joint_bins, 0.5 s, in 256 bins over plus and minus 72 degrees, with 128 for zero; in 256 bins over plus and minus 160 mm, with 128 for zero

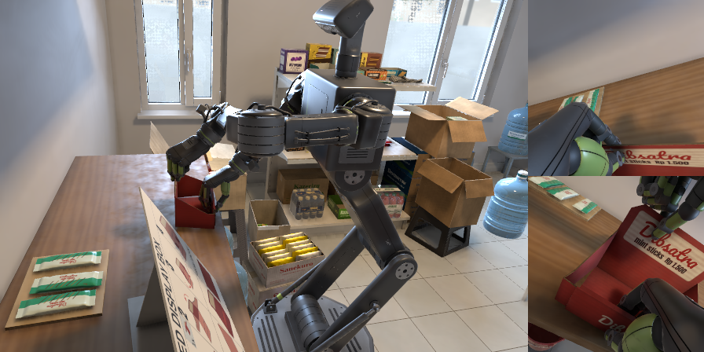R joints 36 13 -68 118 -1 -99 75, 400 31 16, 11 12 -99, 99 -4 11, 1, tips 15 40 123, 20 56 125, 4 56 124, -13 56 121, -28 57 109. L joints 95 25 -102 112 46 -87 121, 508 44 132, 19 -17 -97, -91 -41 -11, 0, tips 13 -43 123, 17 -52 126, 6 -45 63, -10 -43 56, -22 -42 51. Torso joints 441. Base. Camera 500 1037 597, -22 -88 -42, -97 21 7

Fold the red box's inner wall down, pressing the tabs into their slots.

124 132 112 131 95 134 136 0 128 127 129 128 128 128 128 128 128 128 128 128 128 128 128 128 128 128 128 128 128 128 0 128 128 128 128 128 128 128 128 128 128 128 128 128 128 128 128 128 128 128
